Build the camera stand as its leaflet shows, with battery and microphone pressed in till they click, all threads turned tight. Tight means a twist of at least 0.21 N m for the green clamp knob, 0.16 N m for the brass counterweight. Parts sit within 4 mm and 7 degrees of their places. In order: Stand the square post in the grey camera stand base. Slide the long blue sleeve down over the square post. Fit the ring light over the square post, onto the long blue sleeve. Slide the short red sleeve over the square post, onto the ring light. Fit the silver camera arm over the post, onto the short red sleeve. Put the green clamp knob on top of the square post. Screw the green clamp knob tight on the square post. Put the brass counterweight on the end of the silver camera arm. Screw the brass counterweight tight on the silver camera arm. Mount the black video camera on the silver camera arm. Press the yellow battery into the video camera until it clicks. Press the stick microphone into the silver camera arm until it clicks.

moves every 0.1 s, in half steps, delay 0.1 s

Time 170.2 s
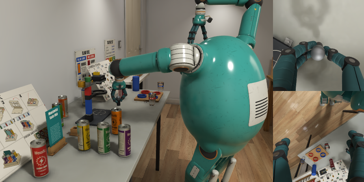C515 R592517603500600500422500437126t500425646i512574647m488574647e667463599 L471614624494596526598500522013t500517644i512488646m488486646e476546535

L533422411497498499500t500469483i500523488m500528486
L526420406t500466480i500526486m500531484
L512414407t500465478i500527485m500532482
L484412413
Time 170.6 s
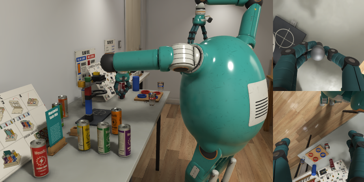C515 R592517603500600500422500437126t500425646i512574647m488574647e667463600 L477597606494597525597501523012t500517644i512488646m488486646e467536518

L458414423
L431420436
L412426449
L401432458t500468481i500526486m500531483
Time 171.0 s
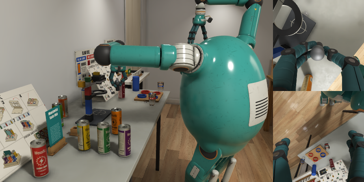C515 R592517603500600500422500437126t500425646i512574647m488574647e667463600 L469578590494597525597500523012t500516644i512488646m488486646e464526501

L401434463500498500500t500473485i500522489m500527486
L407440466t500476488i500519491m500525488
L417448471
L438462477
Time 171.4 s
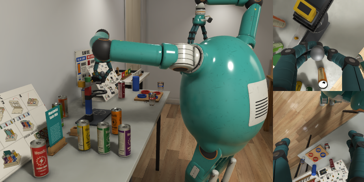C515 R592517603500600500422500437126t500425646i512574647m488574647e667463600 L449564581494597525597500524012t500517644i512488646m488486646e464520494

L459474485
L480488494
L495496498
hold
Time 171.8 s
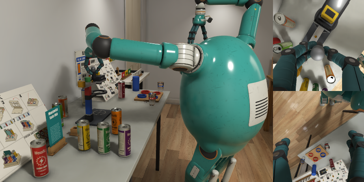C515 R592517603500600500422500437126t500425646i512574647m488574647e667463600 L439558578494597525597500524013t500517644i512488646m488486646e464518494

hold
L495506513493500503500
L487512525485500505500
L484518533483500505500
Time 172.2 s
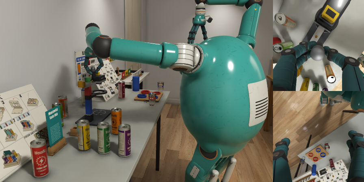C515 R592517603500600501422500437126t500425646i512574647m488574647e667463599 L438559578493597523597501524013t500517644i512488646m488486646e464518496

L485518531483500507500
L491518519489500505500
L496520506
L500520500
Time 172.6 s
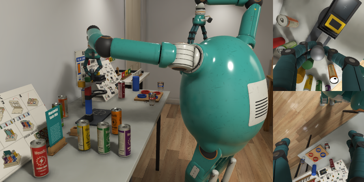C515 R592517603500600500422500437126t500425646i512574647m488574647e667463600 L435563584490599512597507523013t500517644i512488646m488486646e465519508

L499516498
L499508498
hold
hold
